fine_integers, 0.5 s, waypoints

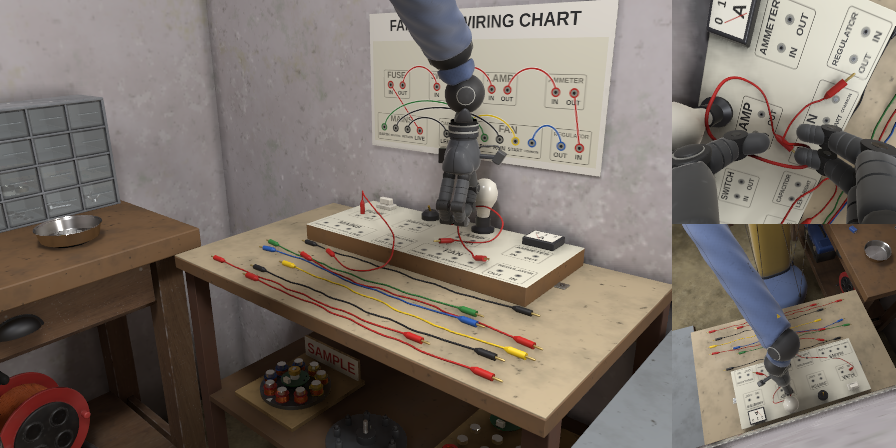R 989 -396 96, 0 1 -100, -99 -13 -1, 29, tips 0 -28 159, 15 23 160, -15 24 160. Base. Camera -93 -909 496, 75 58 -32, 60 -80 -4
98907,-39631,9624,-23596,20637,-1,2915,0,-2818,15874,1517,2339,15997,-1517,2353,16013,0,0,0

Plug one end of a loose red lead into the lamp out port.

98940,-39185,8172,-25807,17887,0,4834,0,-3642,15873,1517,3445,16002,-1517,3461,16018,-1,-4,-5
